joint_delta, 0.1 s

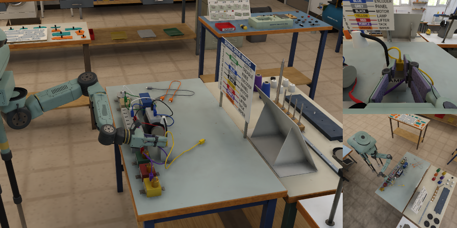R joints -26 103 100 113 -21 -85 76, 865 -206 105, 97 6 -25, 6 -100 1, 18. Torso joints 580. Base. Camera 632 -1668 1060, 16 86 -49, 98 -18 1

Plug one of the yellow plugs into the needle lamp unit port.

R501499503500506498498515 B500500500
